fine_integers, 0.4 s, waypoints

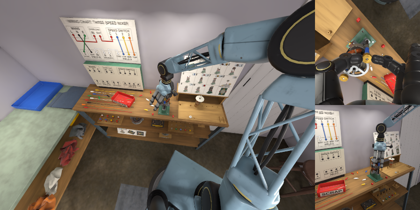R 463 458 187, -1 0 -100, -92 39 1, 19, tips 0 -23 157, 30 108 171, 0 19 160, -30 103 173. Camera 14 242 805, 50 31 -81, 53 -85 0
46286,45758,18685,17253,-26183,-53,1887,0,-2332,15745,3035,10769,17052,0,1885,16018,-3034,10254,17285

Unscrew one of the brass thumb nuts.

46278,45812,18628,19609,-24462,-17,1625,0,-2265,15774,3034,11410,16554,0,1645,15925,-3034,11299,16597
